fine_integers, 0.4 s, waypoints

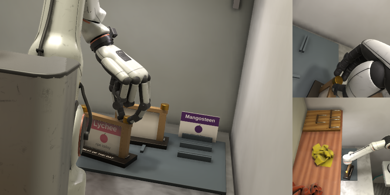R 561 -62 150, 0 -5 -100, -34 -94 4, 17, tips 21 47 176, 34 85 178, 8 84 178, -14 61 79, -31 60 72. Base. Camera -702 -247 563, 96 11 -27, 14 -98 12
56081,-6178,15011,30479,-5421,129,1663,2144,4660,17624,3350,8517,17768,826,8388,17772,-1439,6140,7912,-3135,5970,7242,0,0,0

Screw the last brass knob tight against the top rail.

56111,-6250,14935,25804,-17249,-367,186,2282,5945,17251,3255,7819,17590,855,7762,17482,-1477,6109,7895,-3050,5918,7272,-23,13,4
